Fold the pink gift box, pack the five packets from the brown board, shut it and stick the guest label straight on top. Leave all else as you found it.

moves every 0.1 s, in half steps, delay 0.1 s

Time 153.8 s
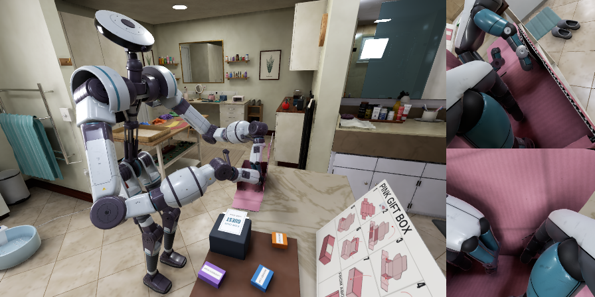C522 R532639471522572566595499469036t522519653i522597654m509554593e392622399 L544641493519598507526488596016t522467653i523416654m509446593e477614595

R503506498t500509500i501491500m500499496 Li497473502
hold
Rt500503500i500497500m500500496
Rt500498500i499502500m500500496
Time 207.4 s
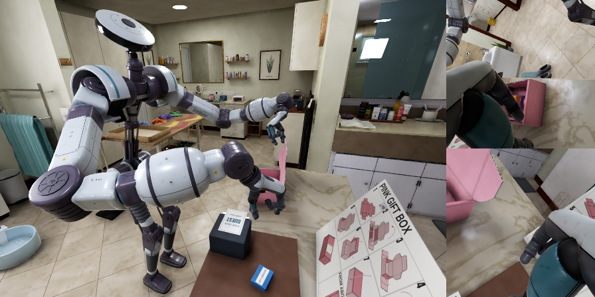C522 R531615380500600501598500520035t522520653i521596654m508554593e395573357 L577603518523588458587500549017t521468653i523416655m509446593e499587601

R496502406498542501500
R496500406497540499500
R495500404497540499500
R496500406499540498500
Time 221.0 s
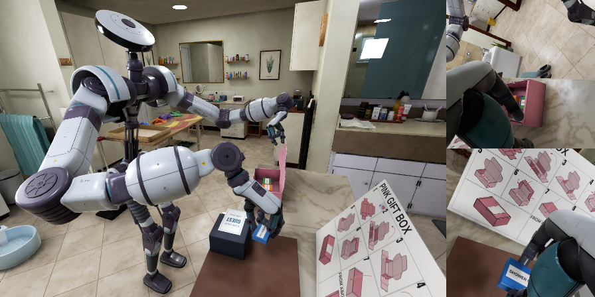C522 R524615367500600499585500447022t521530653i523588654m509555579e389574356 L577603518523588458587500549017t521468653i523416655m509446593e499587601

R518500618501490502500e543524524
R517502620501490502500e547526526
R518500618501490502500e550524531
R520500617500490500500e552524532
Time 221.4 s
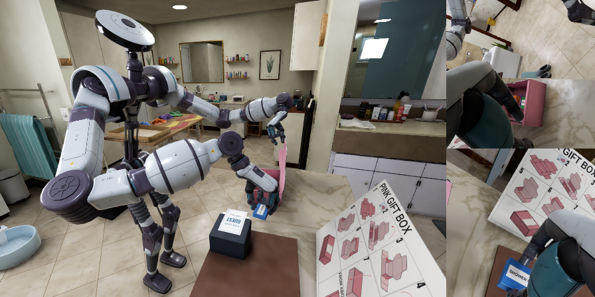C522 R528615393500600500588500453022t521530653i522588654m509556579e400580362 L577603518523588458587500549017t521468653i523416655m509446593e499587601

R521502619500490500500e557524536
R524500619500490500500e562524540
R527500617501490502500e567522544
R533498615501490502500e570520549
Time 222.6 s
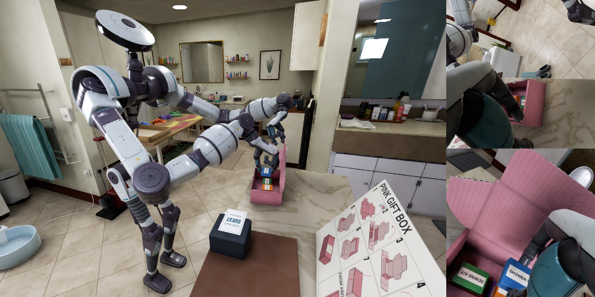C522 R547615460499600500596501471022t522529653i522588654m509556579e437589391 L577603518523588458587500549017t521468653i523416655m509446593e499587601

R521548563
R512538531
R505516511
hold
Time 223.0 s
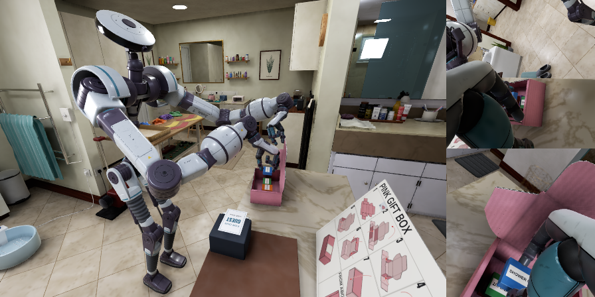C522 R552622471499600500597501474022t522529653i522588654m509556579e444592401 L577603518523588458587500549017t521468653i523416655m509446593e499587601

R497502499
hold
hold
R500520500
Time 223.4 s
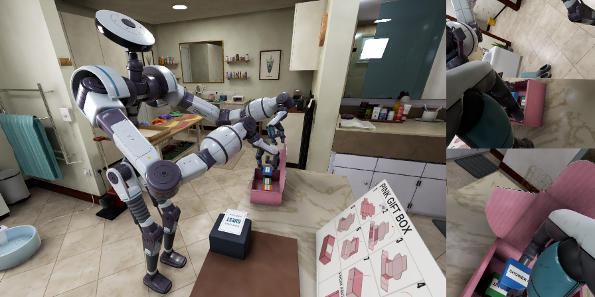C522 R551622471499600500597501474022t522529653i522588654m509556579e443592402 L577603518523588458587500549017t521468653i523416655m509446593e499587601

R500542500
R498558501
R501552502
R500542500e488512501
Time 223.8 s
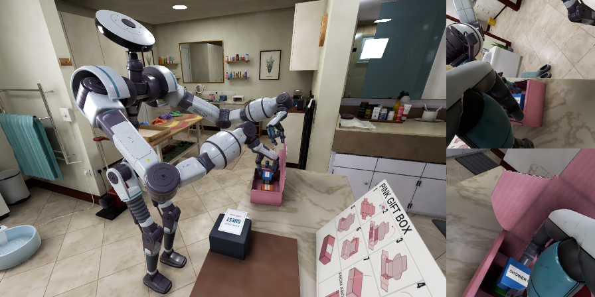C522 R551630471499600500597501474022t522529653i522588654m509556579e442595402 L577603518523588458587500549017t521468653i523416655m509446593e499587601

R500530500t501518496i502482496e492506498
R501516497t501506499i501494499
Rt500499500i500501500
hold
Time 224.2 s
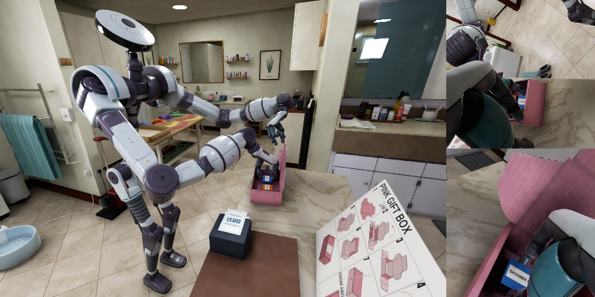C522 R551635471499600500597501474024t522528653i522588654m509556579e440596403 L577603518524588458587500549017t521468653i523416655m509446593e499587601

hold
Rt500499500i499500500
Rt500497500i499502500
Ri499503500
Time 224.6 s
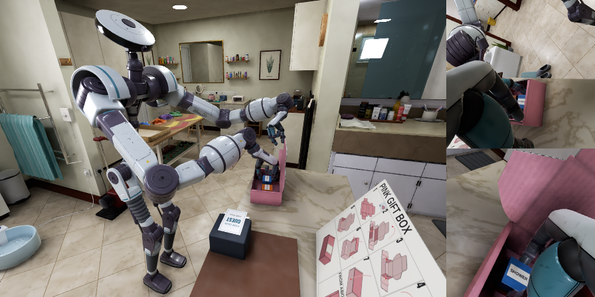C522 R551635471499600500597501474026t522526653i522590654m509556579e440597403 L577603518523588458587500549017t521468653i523416655m509446593e499587601

Ri500502500
Rt500498500m500499505
R501492502m500498509
R501454502m500498509
R500412500499498498500t500502500i500499500m500500509
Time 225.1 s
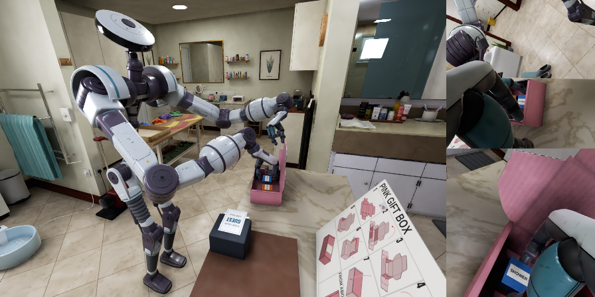C522 R551635471499600500597501474030t522524653i522593655m509554584e440596403 L577603518523588458587500549017t521468653i523416655m509446593e499587601

R495394489498490497500t500505500i501496500e514456471
R490406478497482495500e501456456
R485436464495472493500t499504500i500496500e482464442
R480464458494466492500t500503500i500496500
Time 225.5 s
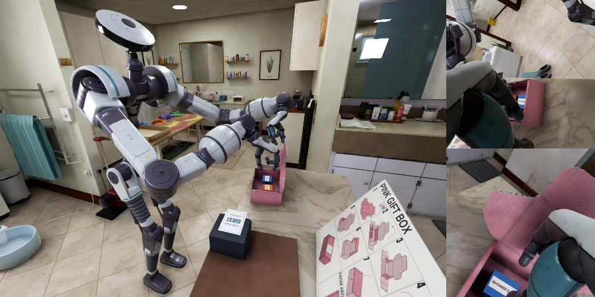C522 R551617469502600498598498480024t522527653i523590655m509554593e442589398 L577603518523588458587500549017t521468653i523416655m509446593e499587601

R479484452493462490500t500503500i500496500
R480488453493460490500t500501500i500498500
R480492453493460490500t500509498i501490498m500500497
R480492453495462489500t500501500i500499500m499500500
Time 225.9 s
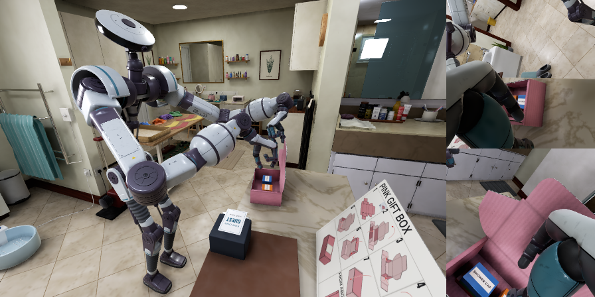C522 R547611459510599494599490509019t522531653i523585655m509554593e431584382 L577603518523588458587500549017t521468653i523416655m509446593e499587601

R480492450495462489500t501505499i501495499m500500499
R480492450494462492500t500497501i500504501m500500502
R480492450494462492500e447462444
R480492450495460489500i499503501
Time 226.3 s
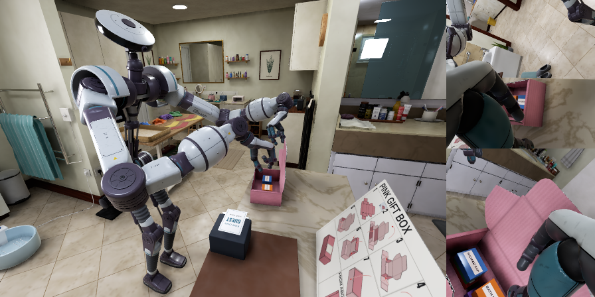C522 R543609451518598493594485532013t522535652i524581654m509554592e423581374 L577603518523588458587500549017t521468653i523416655m509446593e499587601

R480492450495460489500
R479494452493462490500
R482492452494462492500
R484492453496462491500
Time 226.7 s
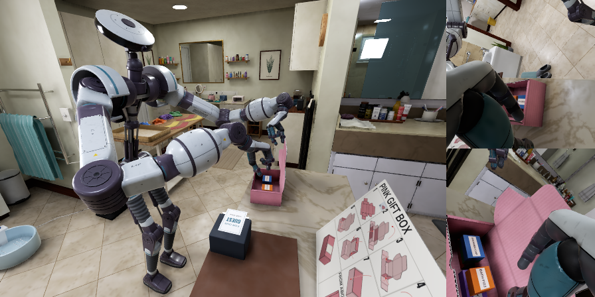C522 R540608442527596494581481556017t521532653i523584655m509554593e413573364 L577603518523588458587500549017t521468653i523416655m509446593e499587601

R487490453496460491500
R488490455493460490500
R494486456493462490500
R498486458493462490500
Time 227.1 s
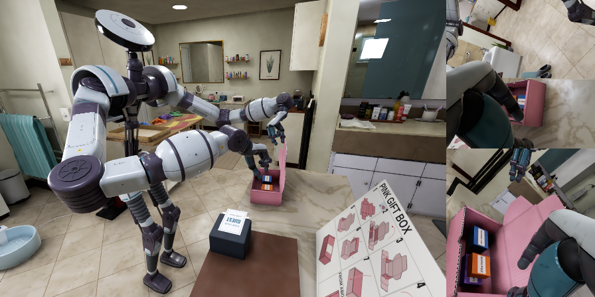C522 R537605432536593498558479578017t521532653i523584655m509554593e405566358 L577603518524588458587500549017t521468653i523416655m509446593e499587601

R500486458493462490500
R503484459493460490500
R506482462494460492500
R508482463494462492500
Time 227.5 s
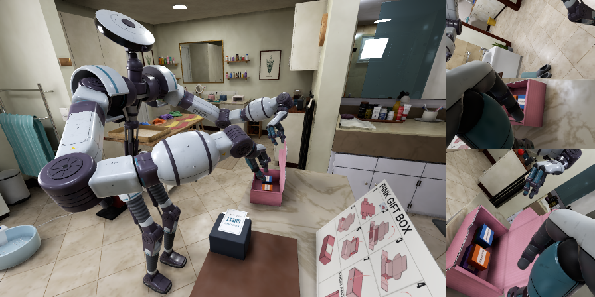C522 R537602425542591503537479591017t521532653i523584655m509554593e404565357 L577603518524588458587500549017t521468653i523416655m509446593e499587601

R509482464493462490500
R511482463492462491500
R511480466492462491500e533490509
R512480465492462491500e536486509 L498496497
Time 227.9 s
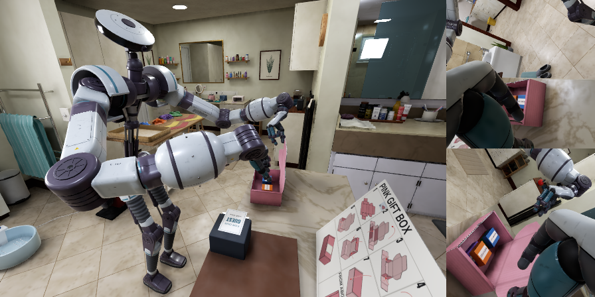C522 R539597417547587512507483598017t521532653i523584655m509554593e410565359 L577603518524588458587500549017t521468653i523416655m509446593e499587601

R511482463492462491500e537486511 L488474479495494496500
R512482465492462491500e541486513 L476452458489488491500
R512480465492462491500e545484515 L467452438486486490500
R513484469492462491500e547482519 L467472428488488494500
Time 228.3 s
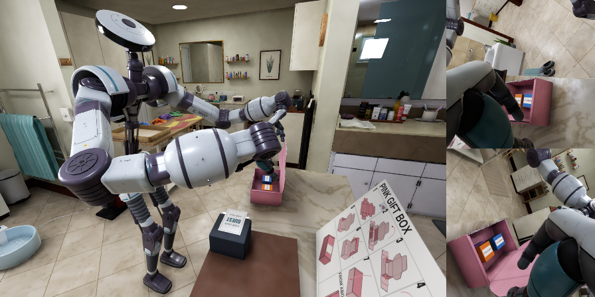C522 R541594411549585520483487598017t521532653i523584655m509554593e415563361 L575598514528586456585499553017t521468653i523416655m509446593e498588601

R522490482492462491500 L473502419492494496500
R533502499490462490500 L481524423496498498500
R551524528492462491500 L489528449
R558536550490466492500
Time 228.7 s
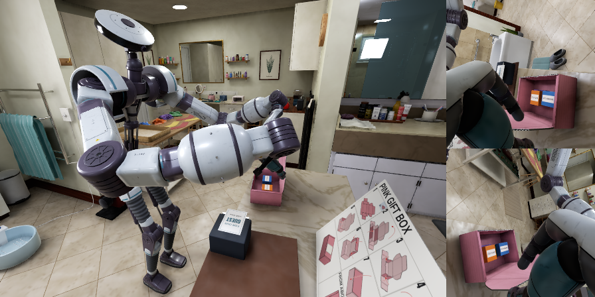C522 R545591408549582529457494590017t521532653i523584655m509554593e425560365 L570597498533582454582499557017t521468653i523416655m509446593e496593596

R543526545492478496500
R519510524
R501502502497500499500
hold
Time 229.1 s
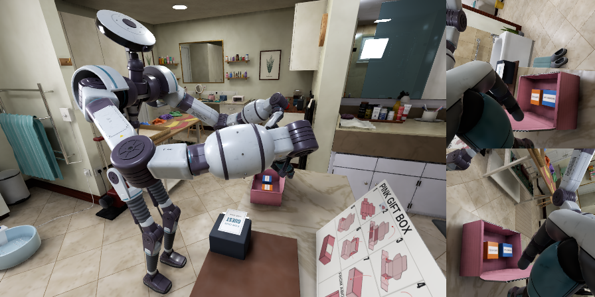C522 R553596415547582534442499581017t521532653i523584655m509554593e438560374 L570598497533582454582499557017t521468653i523416655m509446593e496594595

hold
hold
hold
R502500503
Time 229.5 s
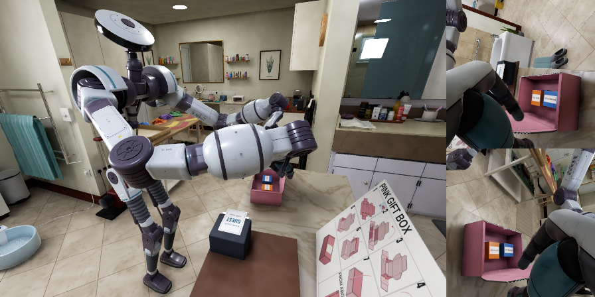C522 R553596415547582533442500582017t521532653i523584655m509554593e437560374 L569598496533582454582499557017t521468653i523416655m509446593e496594595

R501500502
L500500500
hold
hold
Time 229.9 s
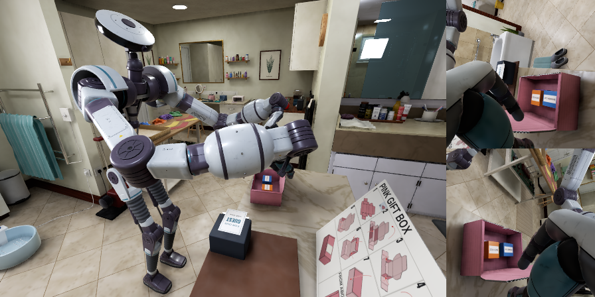C522 R553596415547582533442500582017t521532653i523584655m509554593e438560374 L569598496533582453582499557017t521468653i523416655m509446593e496594595

hold
R503514508 L500512490
R504526517500502500500e501508504 L499526481500498500500
R505538521e502514506 L499536474
